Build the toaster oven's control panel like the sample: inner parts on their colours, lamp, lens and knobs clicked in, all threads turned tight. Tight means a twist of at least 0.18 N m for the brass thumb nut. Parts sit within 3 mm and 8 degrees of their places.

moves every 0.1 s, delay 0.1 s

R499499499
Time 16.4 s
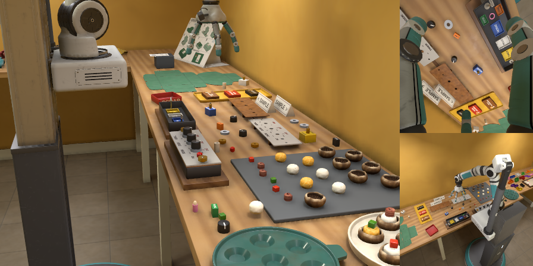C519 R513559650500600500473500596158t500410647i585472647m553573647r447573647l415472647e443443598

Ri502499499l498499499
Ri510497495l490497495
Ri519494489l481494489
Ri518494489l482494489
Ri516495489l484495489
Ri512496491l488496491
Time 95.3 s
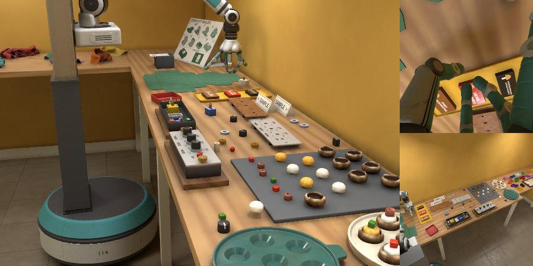C519 R540606798499600499552499414022t500481646i612463630m511515646r489515646l387464629e457483794

R531500549501479499500
R529505546501480500500
R526510541501481500500
R519512529501486499500
R512510517501491499500
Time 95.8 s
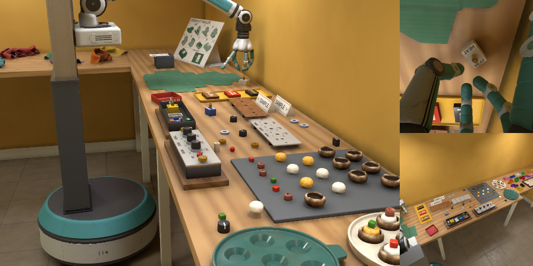C519 R556610823499600499579501439022t500481646i612463630m511515646r489515646l387464629e464503806

R505505507
hold
R499499499500500499500
hold
hold
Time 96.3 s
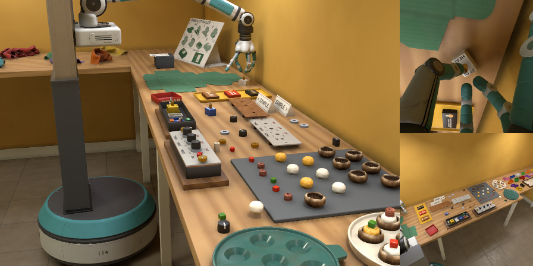C519 R558612826500600500583500444022t500481646i612463630m511515646r489515646l387464629e466510808

hold
hold
R499499498
R499499497
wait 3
R499502498
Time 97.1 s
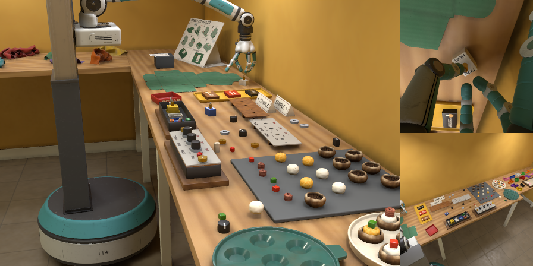C519 R559612826500600500583500444022t500481646i612463630m511515646r489515646l387464629e466510808

R498507497
R498513497501500500500
R498517497t500501500m500499500r500499500
R498515498m501500500r499500500
R499509499t500504498i499500500m498498499r501498499l501500501
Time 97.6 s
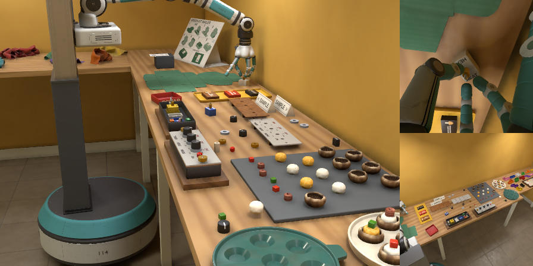C519 R558618825500600500583501444021t500481646i612463630m511515646r489515646l387464629e466513808

R499504500t500501500i501500499m500500501r500500501l500500499
Rt500503501i501500499m498497501r502497501
R499500499m498497501
Rt500504501m497496500r503496500
R499499499t500505500m496495500r504495500
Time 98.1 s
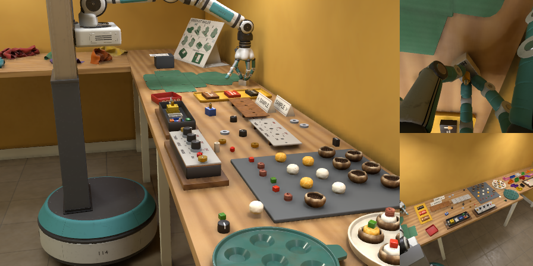C519 R558621825500600500583500444015t500485647i610464632m509512647r491513647l391465633e467515808

Rt500506500m496495500r504495500
Rt500503499m499498499r504495499
R499498499t500504497m497496497r502497497l496499497
R499495499t500509495i499500500m495493495r504494495l499499499
R497489499500498500500t500513492i496501503m493491493r506492493l503501502
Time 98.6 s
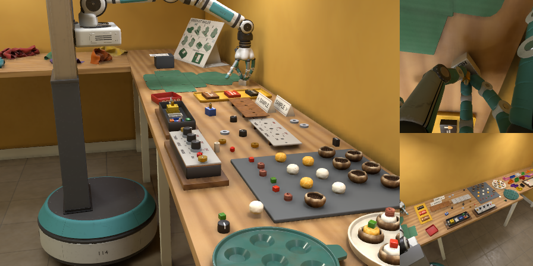C519 R558620825500600500583500444008t500488647i610464632m508510647r493510647l390464632e467515808

R490479498500494500500i494502505l506502505
R482472497500489500500i495502504l506502505
R471472496500482500500l506502505
R461476495500475500500t500511494i499500501l506502505
R452483493500471500500
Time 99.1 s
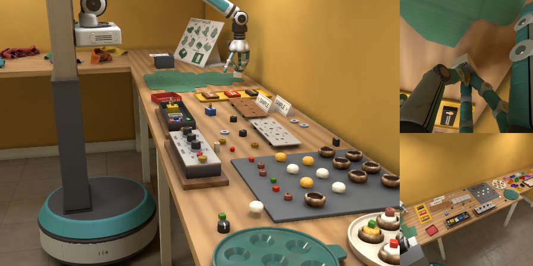C519 R549609823500600500593500463007t500489647i600468640m507510647r493509647l397467638e463498807

R447491492500469501500
R448497492500470501500
R454499493500472501500i499500500
R465499495500478501500
R478499496500485501500i498501501
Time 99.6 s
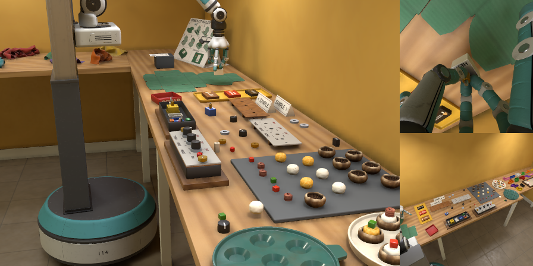C519 R523606820500600500599500516007t500489647i599467640m507510647r493509646l401468641e451474805

R489499498500493500500i495502503
R496500498500498500500
R499499499
Ri497501502
hold
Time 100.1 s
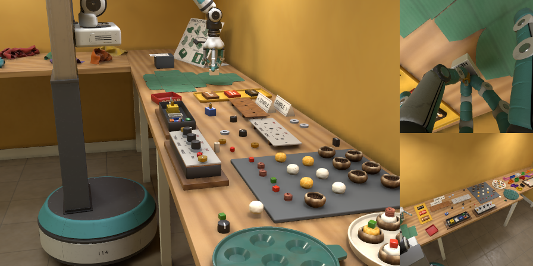C519 R519606819500600500597500526007t500489647i594469643m507510647r493509646l401468641e448471805

B499497500
B498492500
B497486500
B496479500
B494472500
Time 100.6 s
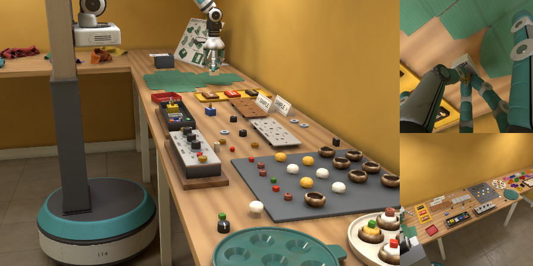C519 R520606815500600500597500525007t500489647i593470644m507510647r493509646l401468641e448471802

B492466500
B491460500
B490455500
B489451500
B489447500
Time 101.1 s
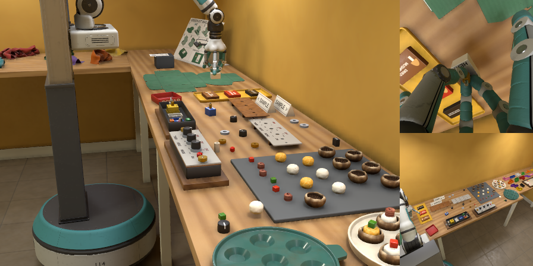C519 R521606794500600500597500525007t500489647i593470644m507510647r493509646l401468641e449471782

B488443500
Rt500511493i501500499r507493494 B487439500
B486437500
B485435501
Ri498501501r507493495 B485433501
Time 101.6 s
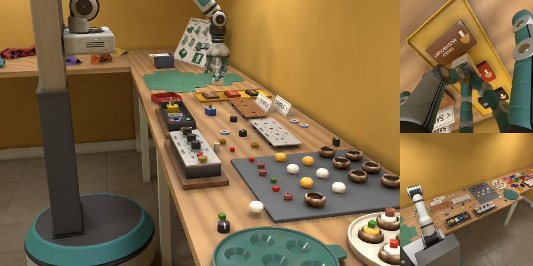C519 R523606761500600500597500525007t500489646i593470644m507510647r493510646l401468641e451471750

B485433500
B485433500
B485434500
B486435500
B486437500
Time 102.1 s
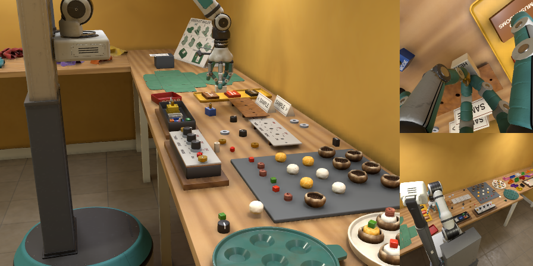C519 R525606724500600500597500526007t500489646i591470645m507510647r493510646l401468641e453471713

B487440500
B487443500
B488447500
B489451500
B491456500
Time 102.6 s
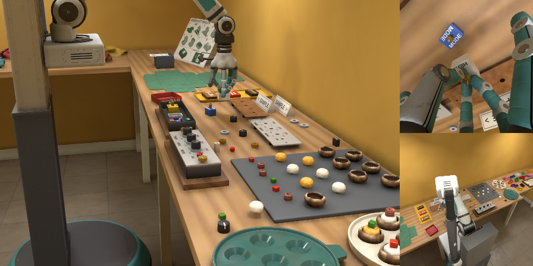C519 R527606692500600500597500526007t500489646i591471645m507510647r493510646l401468641e455471680

B492461500
B493467500
B494473500
B495480500
B497486500
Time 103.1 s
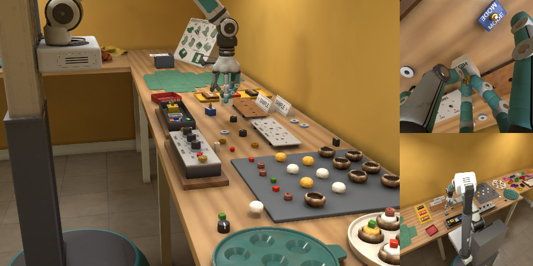C519 R528606673500600501597500526007t500489646i591471645m507510647r493510646l401468641e457471660

B498493500
hold
hold
hold
hold
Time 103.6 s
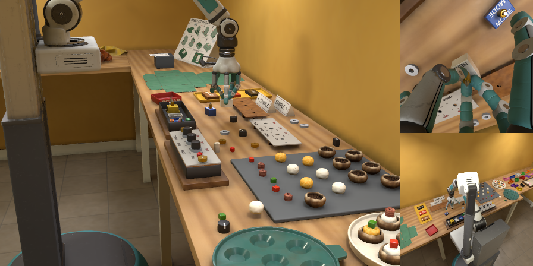C519 R528606670500600500597500526007t500489646i591471645m507510647r493510646l401468641e457471656

hold
R492498498
R483498498
R468498497
R455498497
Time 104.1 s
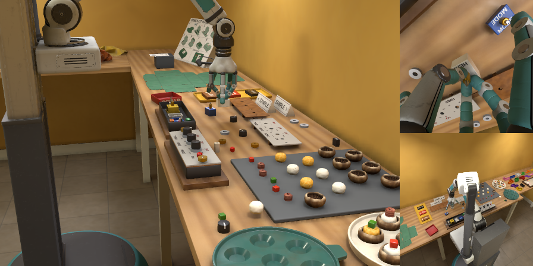C519 R523606670500600500597500526007t500489646i591471645m507510647r493510646l401468641e455469656

R445499496
R440499495
R439499495
R442499495
R451501496
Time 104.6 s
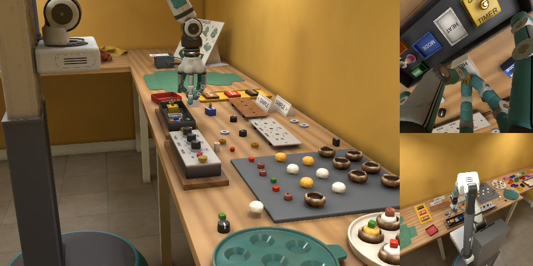C519 R493605668500600500597500526007t500489646i591471645m507510647r493510646l401468641e442457655

R463504497
R478507498
R490509498
hold
R499501499
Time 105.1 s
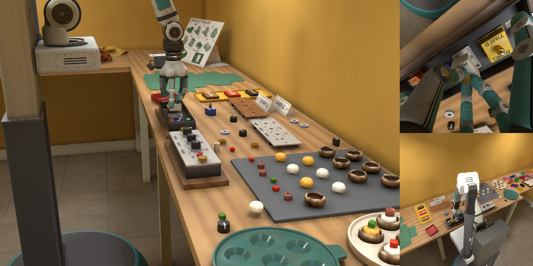C519 R479609667500600500597500526007t500489646i591471645m507510647r493510646l401468641e437453655

hold
hold
R500500499
R500502499500499500500
R500504500
R499504500501498501500
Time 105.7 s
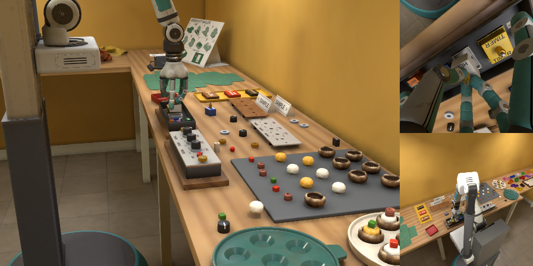C519 R479610667500600500596500526007t500489646i591471645m507510647r493510646l401468641e438454656

R499504500
R499504499501499500500
R499504499501499500500t500510495i499500500m494490494r506492495
R499504499
R500504500
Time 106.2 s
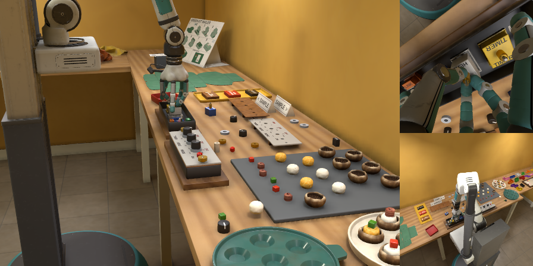C519 R479612667499600502596501529007t500489647i590471645m507510647r493510646l401468641e440456656

R499504500t500511494i499500500
R499504499
R499504499
R500503499
R500501499
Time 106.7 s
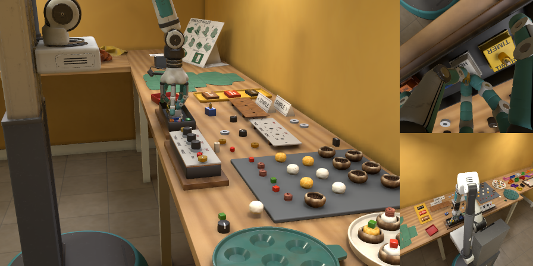C519 R479615667499600502596501529007t500489647i589471645m507509647r493509647l401468641e443458657

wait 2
Rt500505497m496495497r503496497
Rt500499500m500499500r500499500
R499498499m500501500r500501500
Rm501501500r500501500
Rt500500499r500501499
Rt500499499m501501499r499501499
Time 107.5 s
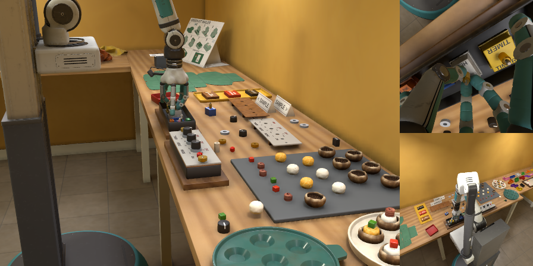C519 R479615667499600502596501529011t500487647i589471645m508511647r492511647l401468641e443458657

R500494499t500495499i502500499m503504499r497504499
R500488499t500492500i511496494m504506500r495506500l494498495
R499482499t500492500i516495491m504506500r496506500l495498496
R499479500t500499500i513496492m501501500r499501501l490497492
R504484503i512496491
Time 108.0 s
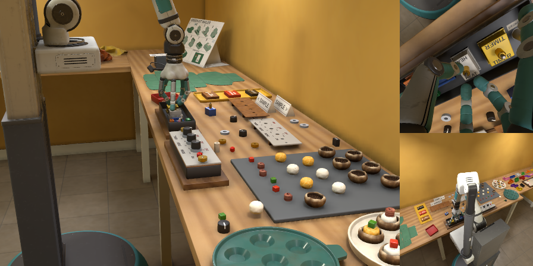C519 R479609667499600502596501529025t500479646i601467638m512516647r488516646l400467640e439455656

R512492508500498500500t500502500i509497493m499499500r501499500
R524497516499496500500i507498494l496499496
R536499524499495499500l496499497
R543500531500495499500l496498496
R546500533500494499500
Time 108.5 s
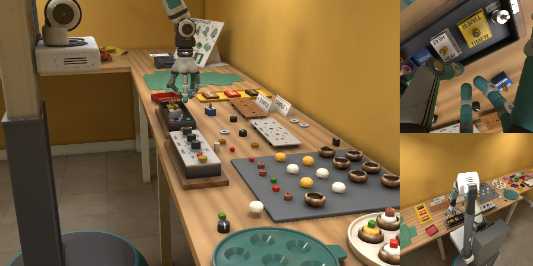C519 R492606676499600501594501534022t500481646i612464630m511515647r489515646l393466635e440456659

R545504532500494499500
R540510528500494499500l496499497
R529513520500496499500
R518511511500498499500
R507506504l497499497
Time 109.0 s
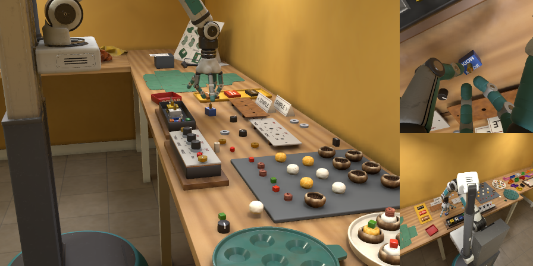C519 R512611691500600500590500543022t500481646i612464629m511515647r489515646l390464632e451468667

hold
R499499499l498499498
hold
hold
R500502499
R500507499500499500500
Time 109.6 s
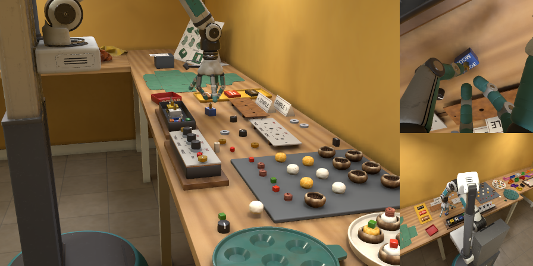C519 R513612692500600500590500543022t500481646i612464629m511515647r489515646l387463629e453470668

R499513499
R499517499501500500500t500501500m499499500r501499500
R499515498r500499500
R499509498t500504498i498500502m498497498r502497498l502501502
R499504499t500502500i501500500m499498500r501498500l500501500
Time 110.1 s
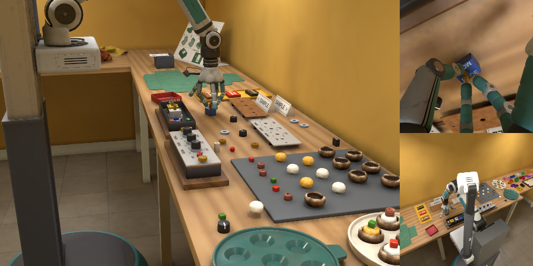C519 R513619692500600500590500543020t500482646i612464630m511515647r489515646l387463629e456475669

Rt500504501m498497501r502497501l500500499
R500500499l499500499
Rt500504500m497496500r503497500
Rt500506500i501499499m496495500r503496500
Rm496495500r503496500
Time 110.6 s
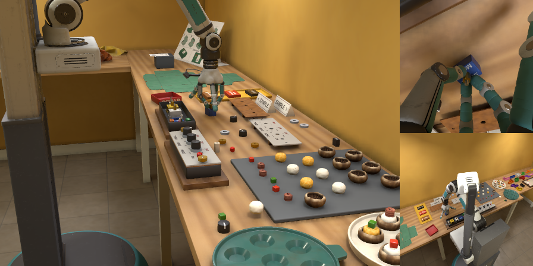C519 R513621692500600500590500543011t500487647i611464631m508511647r492511647l387464629e456476669

Rt500501499m499498499r501499499
R499499499t500505496m496495496r503496497l502500502
R499495499t500510493i497501503m494492493r505493494l506502505
R498488497t500512493i493502506m493491493r506492494
R493477491500501500500i492503507l506502505
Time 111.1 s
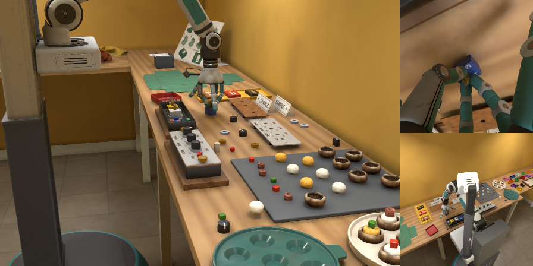C519 R513619692500600500590500544007t500488647i611464631m507509647r493509646l391465632e456475669

R486470482500503500500i493502506l506502505
R477469471500506500500i494502505l506502505
R469475461500508500500i495502504l506502504
R465484455500508501500l506502504
R464492452500508501500l507502504
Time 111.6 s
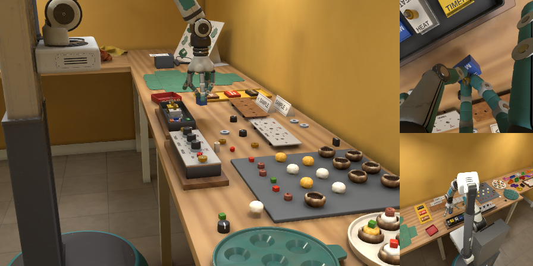C519 R502606678501600501594499535007t500489646i601467639m507509647r493509646l400468639e446462661

R464498453500509500500l507502504
R464500455499509500500
R470505462499507501500r506493495l505502503
R478510472500505501500
R487512484500503500500
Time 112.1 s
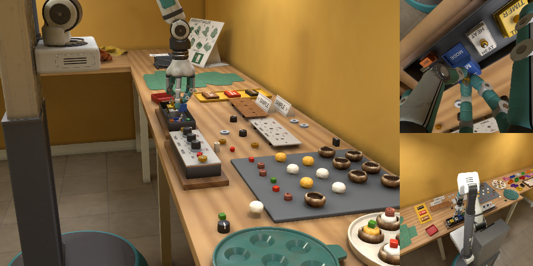C519 R485606655500600501598500521007t500489646i600468640m507509647r493509646l408470644e438453650

R493511492
R497506497499501500500
hold
R500499500
hold
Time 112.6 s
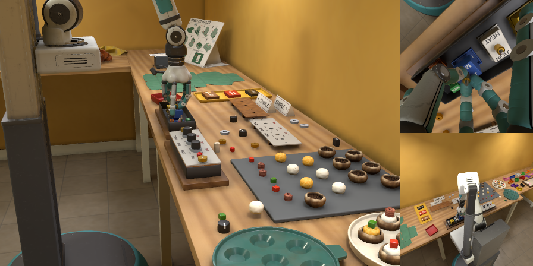C519 R482610652500600500598500518007t500489646i600468640m507509647r493509646l409471645e440455648

hold
hold
hold
R499500500
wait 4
R500501499501502501500
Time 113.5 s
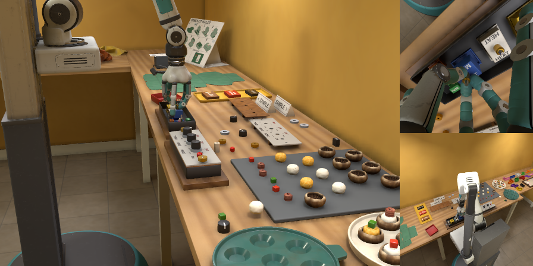C519 R483610652500600500598500518007t500489646i600468640m507509647r493509646l409471645e440455648

R500502499502503501500
R499503499502503501500
R499503499501502501500
R500504500
R500504500
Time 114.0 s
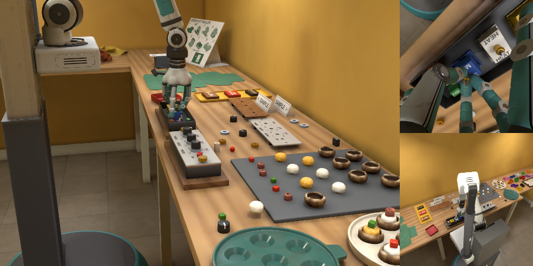C519 R483612652498600502599502514007t500489646i600468640m507509647r493509646l409471645e442456647

R499504499
R499504499
R499505499
hold
R499501499
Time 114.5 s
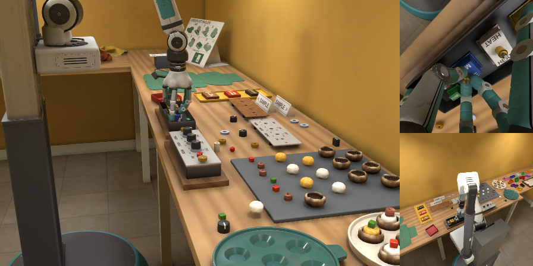C519 R483615652498600502599502514007t500489646i600468640m507509647r493509646l409471645e445458648

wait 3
Rt500506497m497496497r503497498
R500498499t500499500m500499500r500499500
Rm500501500r500501500
Rr500501500
Rt500500499m500501499r499501499
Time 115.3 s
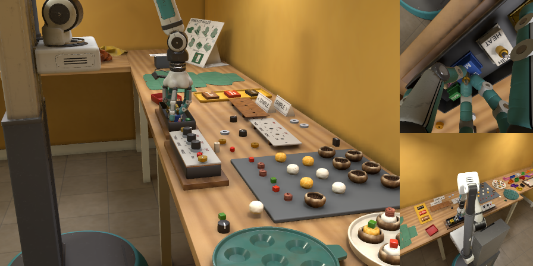C519 R483615652498600502599502514010t500487647i600468640m508510647r492510647l409471645e445458647

R499498500t500499499m501501499
R499494500t500495500i501500499m503504500r497504500l499500499
R499488499t500491500i506498495m505507500r495507500l489496493
R499481499t500493500i505498496l487495492
R499478499500501500500t500499500i512496490m501501500r500501500l485495490
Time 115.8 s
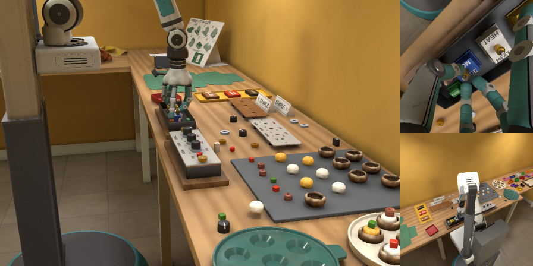C519 R483612652498600502599502514022t500480646i600468640m511515647r489515646l404469642e443457647

R502484495500507500500m499500500r501500501l488496491
R506493488500516501500i508497493m499499500l491497492
R512498478499530501500i504499496l494498495
R516499469498543501500i504499497
R518499463498550501500i503499498
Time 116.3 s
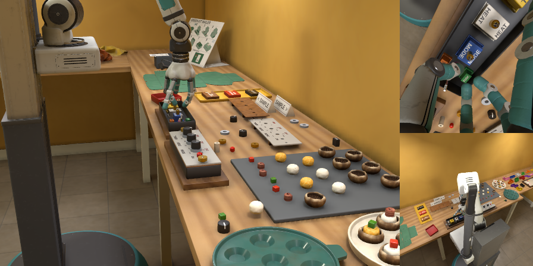C519 R486606645498600502598503481023t500481646i607465634m511516647r489516647l388464630e439454644

R519499460498552501500
R520499459498553501500i504499496
R521499459497553501500
R521500459497553501500
R521500459497554501500i501499499
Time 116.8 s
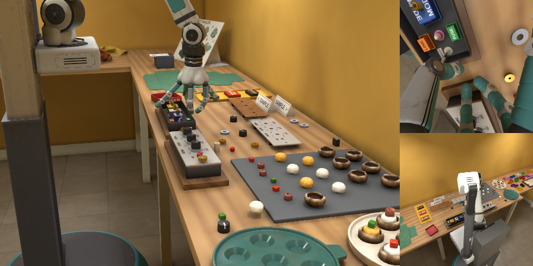C519 R498606624496600501539502408023t500481647i612464630m511516647r489516647l387463629e444458634

R521499459496554501500
R521499460496553501500
R520500460496553500500
R520503460496553500500
R519512462496552500500
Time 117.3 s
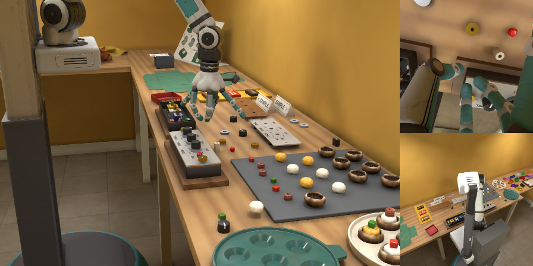C519 R510606602494600499443496418023t500481647i613463629m511516647r489516647l387463629e450465624

R517519467496548500500
R512519476496536500500
R507514485497522499500
R502507494498511499500
R500501499
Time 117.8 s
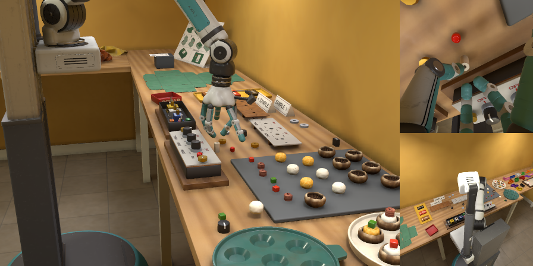C519 R517615588493600498404493472023t500481647i613463629m511516647r489516647l387463629e457477616

hold
hold
hold
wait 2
R498498501
hold
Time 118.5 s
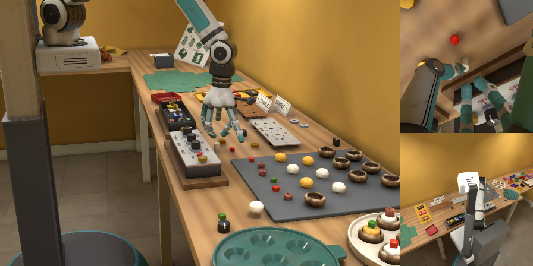C519 R517615588493600498404493473023t500481647i613463629m511516647r489516647l387463629e457478616

R499499501
hold
hold
R499503500
R499507501
R499513501501500500500
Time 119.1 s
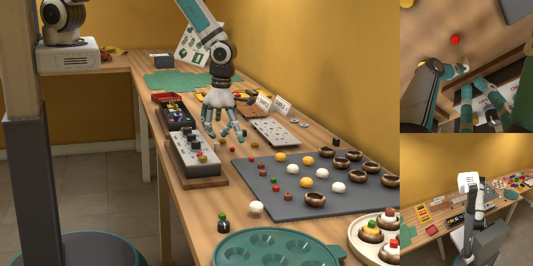C519 R517616589493600498404493473023t500481647i613463629m511516647r489516647l387463629e457478616

R499516501
R498515500
R499510500t500502500m499498500r501498500
R499505500t500505500m497496500r503495500
Rm497496500
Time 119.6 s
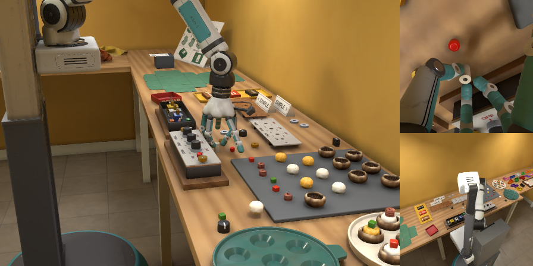C519 R517623589493600499404493472021t500482647i613463629m511515647r489515647l387463629e460483614

R499499501t500505500m497496500r503495500
Rt500500499m497495500r500499499
Rm497495500
R499500500t500504498m499498498r503495497
Rt500509497i496502504m498497497r505494497l502501502
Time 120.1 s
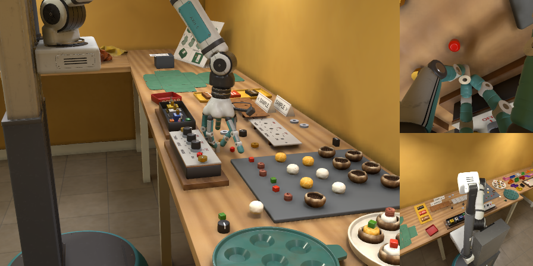C519 R517624589493600499404493472014t500483647i613463629m507510648r491513647l387463629e460483614

R499498500t500507498i494502505m499499498r504496498l505501504
R499493500i494502505m498498498r503495498l506502505
R499487500t500506497i494502505m498497497r502494497l505502504
R499477501500499500500i494502505l506502505
R497469503500495500500i494502505m498497498l506502505
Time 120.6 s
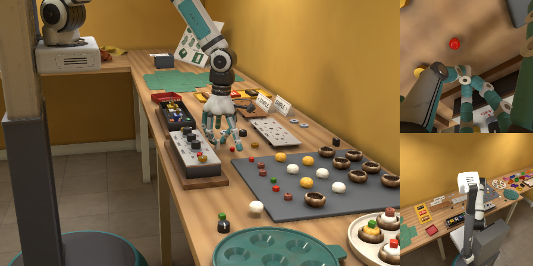C519 R517620589493600498404493472013t500485647i605466636m508511646r492513647l394466635e459481615

R494463507501483500500
R491464512502471499500i499500500l502500501
R487472518503459499500i502499498
R484481521504451499500t500507496i501500499m498496498r503493497
R483490523504448499500t500508496i496502503l504501502
